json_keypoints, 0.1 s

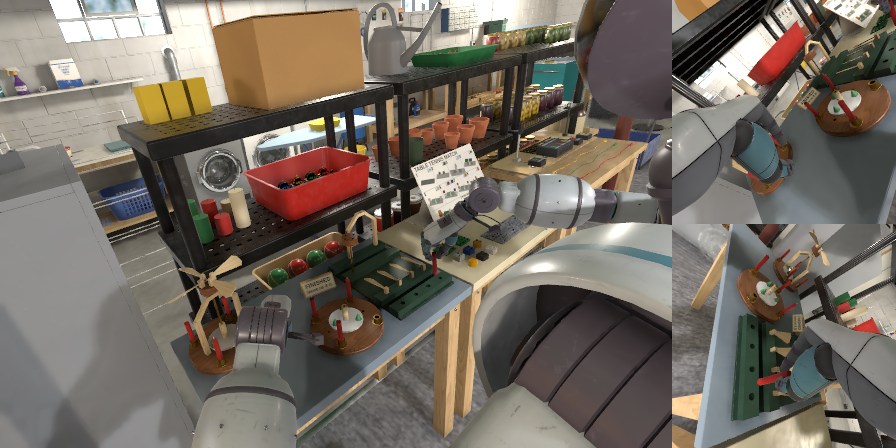R 713 -266 898, 31 -15 -94, 44 90 0, 0, tips 21 45 153, 24 74 154, 9 54 81. L 662 291 928, 33 2 -94, -85 45 -28, 16, tips 21 -33 153, 23 -84 155, 9 -54 93. Base. Camera 1 453 1546, 79 -42 -46, -52 -85 -11
{"right": {"points": [675.6, -248.2, 1010.0, 709.0, -275.3, 897.5, 717.7, -257.3, 897.5], "thumb": [21.4, 44.9, 152.5], "index": [24.0, 73.7, 154.3], "middle": [8.8, 54.3, 81.3]}, "left": {"points": [622.7, 288.4, 1041.8, 646.9, 299.0, 923.4, 677.1, 283.0, 933.4], "thumb": [21.5, -32.9, 153.0], "index": [23.0, -83.6, 154.9], "middle": [8.8, -54.0, 93.0]}, "base": [0.0, 0.0, 0.000]}

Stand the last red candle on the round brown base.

{"right": {"points": [668.3, -194.7, 1025.7, 703.7, -219.1, 913.2, 711.1, -200.5, 913.3], "thumb": [22.4, 54.5, 149.5], "index": [25.9, 63.7, 150.9], "middle": [8.8, 54.3, 79.2]}, "left": {"points": [623.0, 288.8, 1041.7, 647.1, 299.4, 923.2, 677.4, 283.3, 933.4], "thumb": [21.7, -32.9, 153.0], "index": [23.1, -84.0, 154.9], "middle": [8.7, -53.9, 92.8]}}
